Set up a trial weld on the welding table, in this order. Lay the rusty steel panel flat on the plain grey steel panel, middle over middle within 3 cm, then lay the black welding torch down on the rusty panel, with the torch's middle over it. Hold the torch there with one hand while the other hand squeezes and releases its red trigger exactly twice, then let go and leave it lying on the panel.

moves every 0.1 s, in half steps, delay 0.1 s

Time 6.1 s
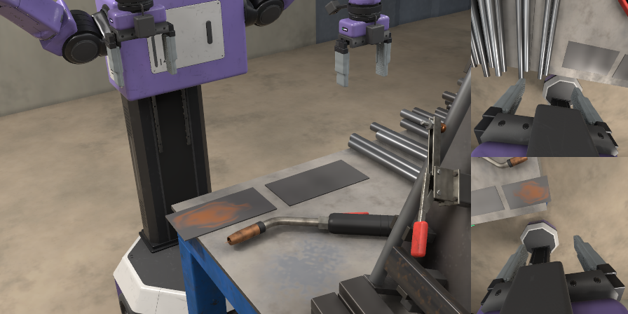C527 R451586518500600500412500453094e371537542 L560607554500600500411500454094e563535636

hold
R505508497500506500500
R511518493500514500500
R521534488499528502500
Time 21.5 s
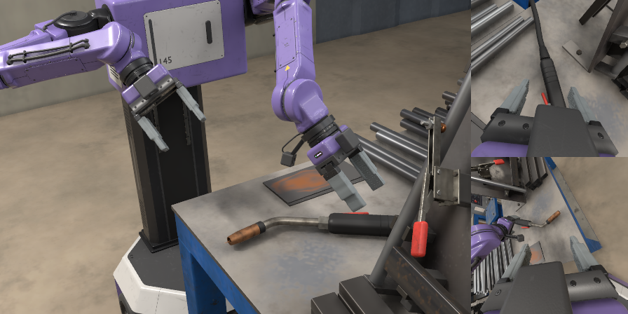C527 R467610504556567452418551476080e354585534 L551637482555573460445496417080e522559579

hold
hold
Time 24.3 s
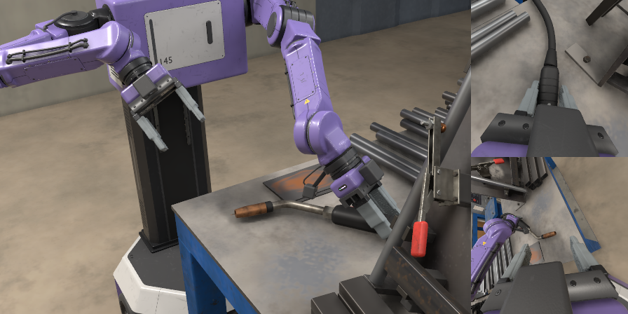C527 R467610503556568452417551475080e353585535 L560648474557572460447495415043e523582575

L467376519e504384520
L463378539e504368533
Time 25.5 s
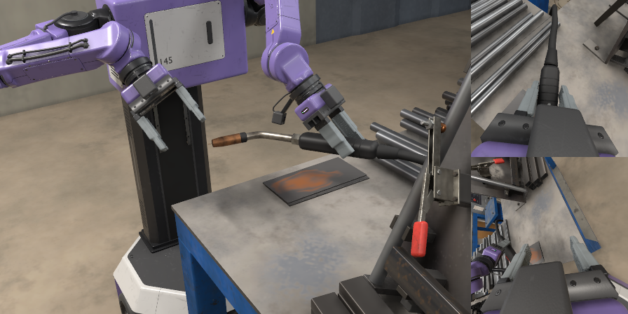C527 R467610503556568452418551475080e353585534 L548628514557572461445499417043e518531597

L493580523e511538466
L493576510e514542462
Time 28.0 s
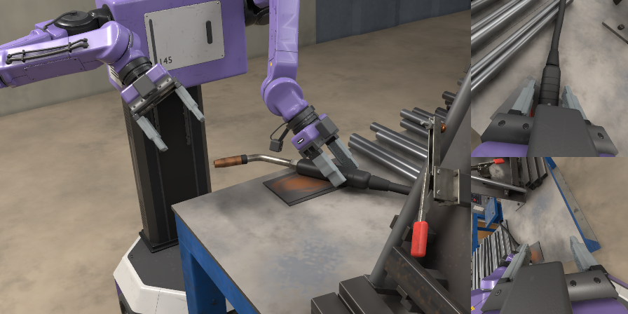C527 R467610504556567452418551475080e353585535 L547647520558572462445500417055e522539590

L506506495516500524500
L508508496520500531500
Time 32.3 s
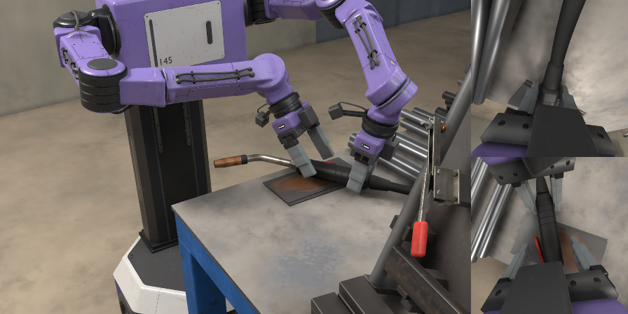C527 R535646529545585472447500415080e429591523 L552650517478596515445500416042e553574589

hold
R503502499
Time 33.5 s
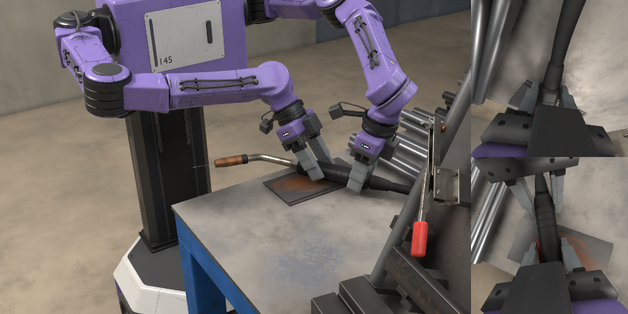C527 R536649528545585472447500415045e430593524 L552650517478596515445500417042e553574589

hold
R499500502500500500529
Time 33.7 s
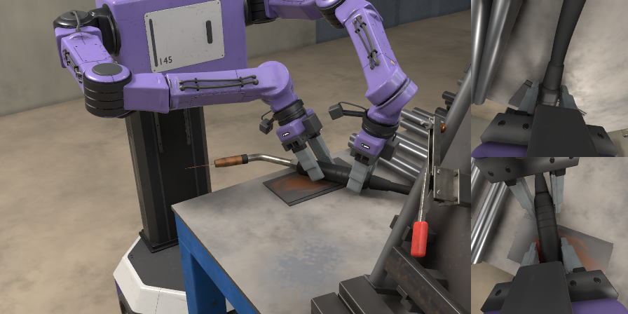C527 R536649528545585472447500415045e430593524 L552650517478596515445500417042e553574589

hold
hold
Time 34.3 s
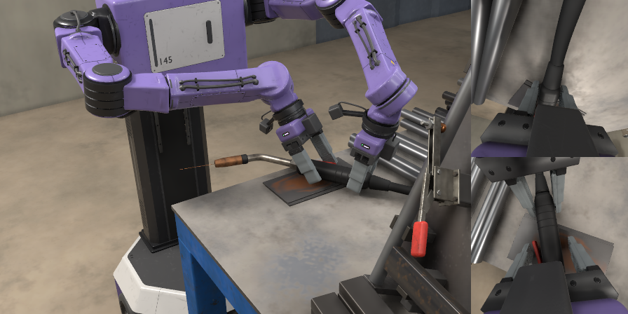C527 R536649528545585472447500415057e430593524 L552650517478596515445500417042e553574589

R500500500500500500460
R500500500500500500490
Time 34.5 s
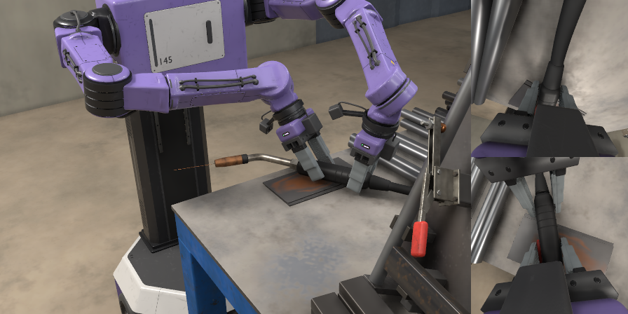C527 R536649528545585472447500415045e430593524 L552650517478596515445500417042e553574589

R500500500500500500490
R500500500500500500490
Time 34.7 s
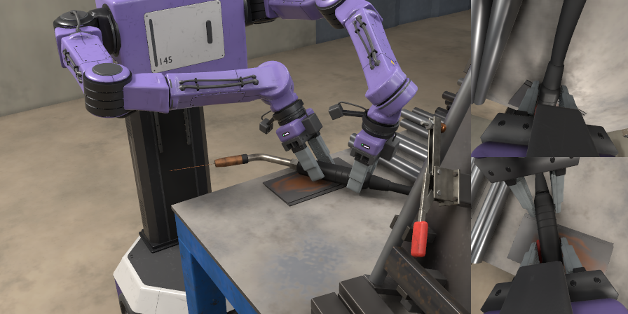C527 R536649528545585472447500415045e430593524 L552650517478596515445500417042e553574589

hold
hold
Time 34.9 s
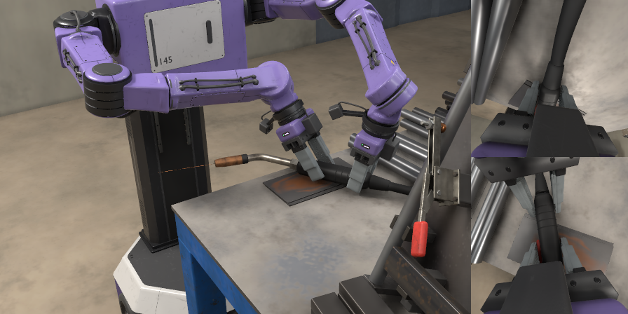C527 R536649528545585472447500415045e430593524 L552650517478596515445500417042e553574589

hold
hold
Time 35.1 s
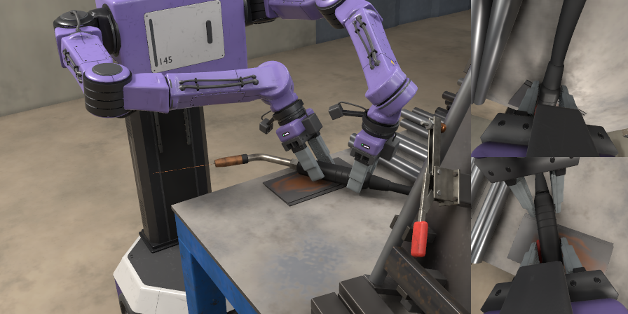C527 R536649528545585472447500415045e430593524 L552650517478596515445500417042e553574589

R500500500500500500533
hold
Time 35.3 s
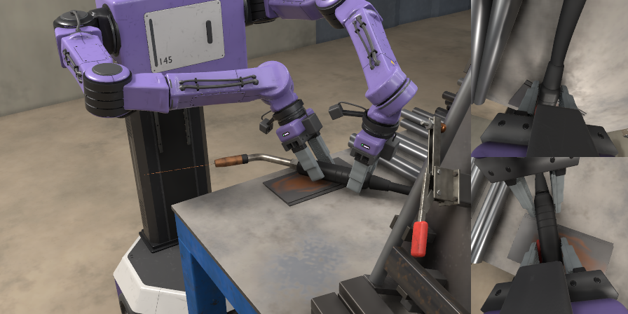C527 R536649528545585472447500415045e430593524 L552650517478596515445500417042e553574589

hold
hold
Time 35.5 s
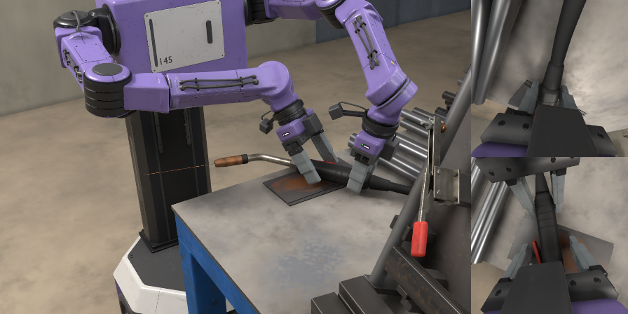C527 R536649528545585472447500415078e430593524 L552650517478596515445500417042e553574589

R492488504 L497500501498500499532
R484470510
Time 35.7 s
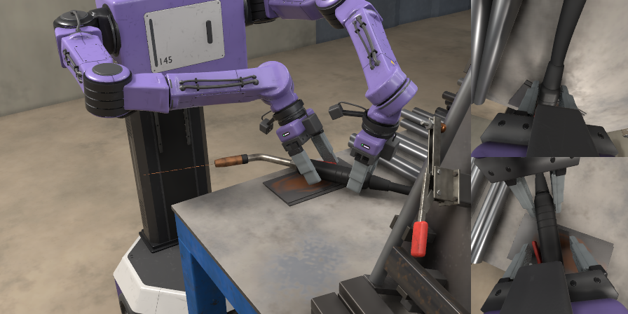C527 R536649528545585472447500415078e430593524 L552650517478596515445500417042e553574589

R467444517
R451420522
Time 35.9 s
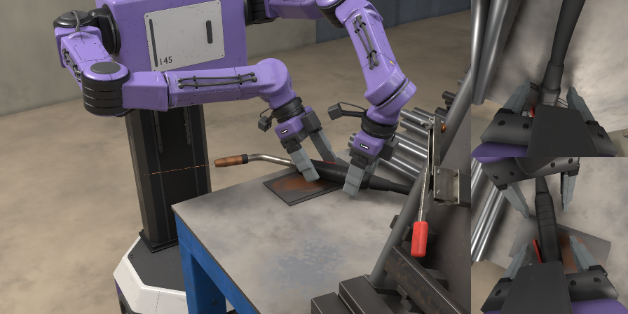C527 R535646529545585472447500415078e430592523 L552650517478597514445500417074e553573589

R432410517e443452476 L503488497500498500500
R411414502e419456471 L508468494
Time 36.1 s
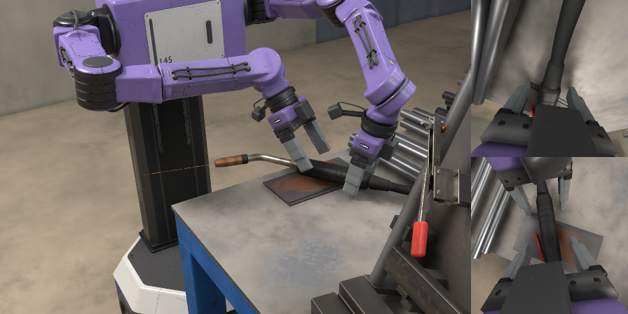C527 R531640530545585472447500415078e427589522 L552650517478597514445500417074e553573589

R394424484 L515440492
R384436470 L522412490
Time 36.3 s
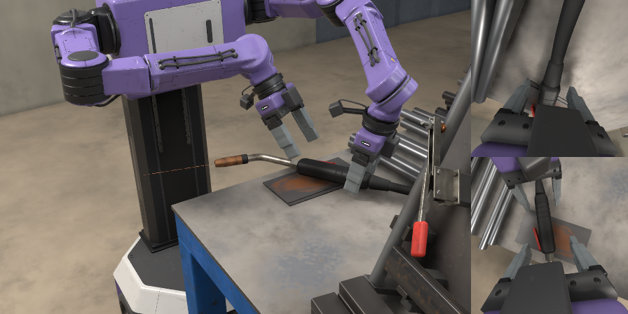C527 R524633531546584472447500415078e422585520 L552648517478597514445500416074e553573589

R381442465 L531394501
R384448464e378476494 L543388517
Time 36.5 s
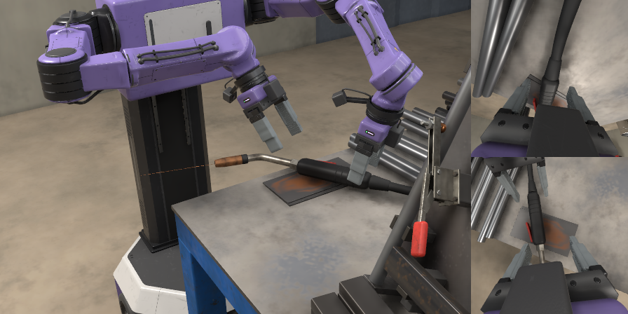C527 R515628528546584472447500415078e413582518 L554641516478597514445500416074e553571589

R397454468e391484500 L551394539
R416464474e413494504 L557406551
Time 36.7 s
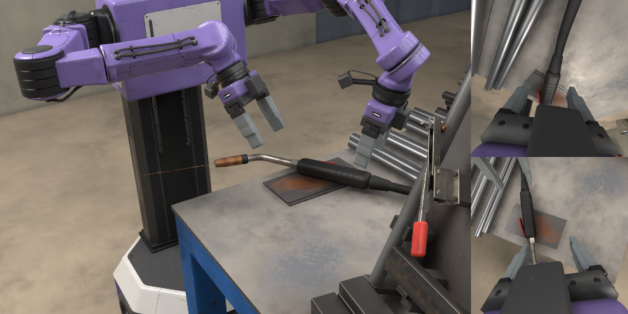C527 R506624525546584472447500415078e403580517 L558632517478597514445500416074e553567590

R443474482e442494505 L550420553
L542440547
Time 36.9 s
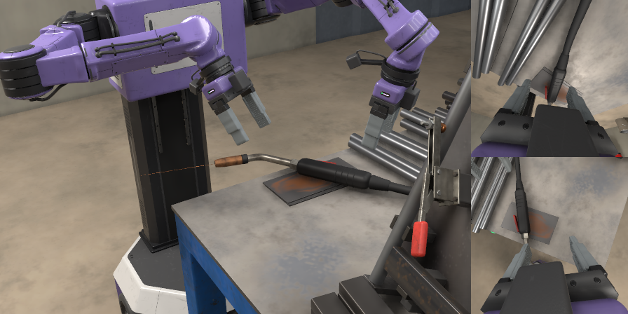C527 R499621524546584472447500415078e395579517 L562624521478597513445499416074e556563594

L528460532
L516478517
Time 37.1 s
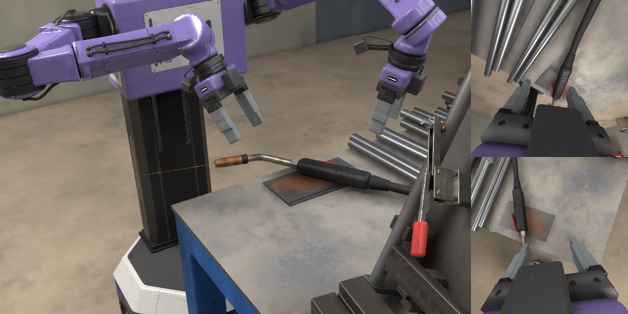C527 R497620523545585472447500415078e391579518 L565619525478597513445499416074e558559598

hold
L501498503
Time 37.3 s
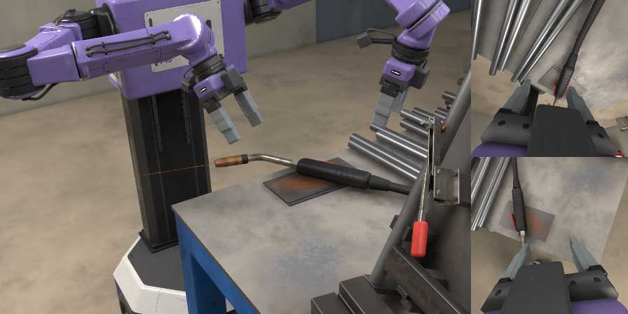C527 R497620523545585472447500415078e390579518 L567618526478597514445499416074e559557600

hold
hold
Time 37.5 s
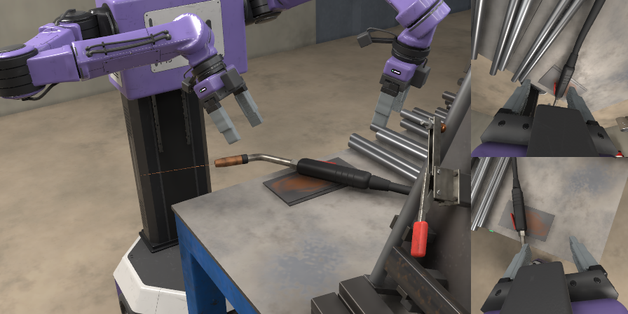C527 R497620523545585472447500415078e390579518 L567618526478597514445500416074e559557600

hold
L500500500
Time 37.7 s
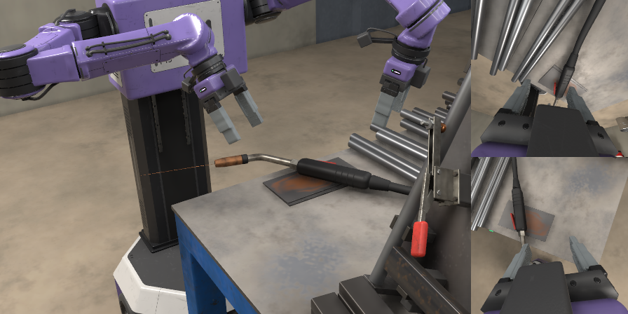C527 R497620523545585472447500415078e391579518 L567618526478597514445500416074e559557600

hold
hold
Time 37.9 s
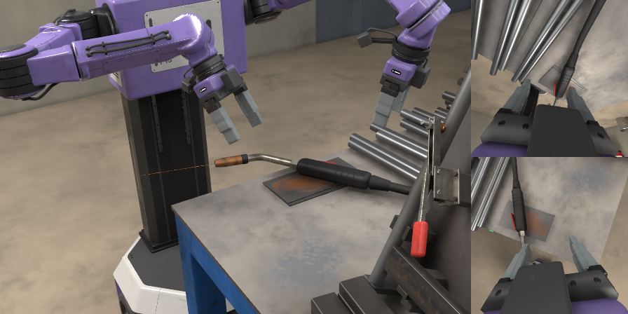C527 R497620523545585472447500415078e391579518 L567618526478597514445500416074e559557600

hold
hold
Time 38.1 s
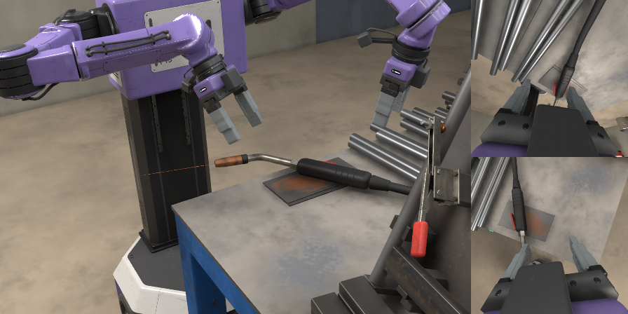C527 R497620523545585472447500415078e391579518 L567618526478597514445500416074e559557600

done
